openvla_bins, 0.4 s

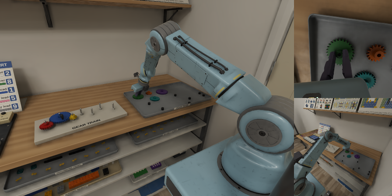R -51 -30 997, -30 69 65, 67 -33 66, 18. Camera 455, 1 -89 -45

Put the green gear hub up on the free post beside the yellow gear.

126 99 110 128 126 127 0
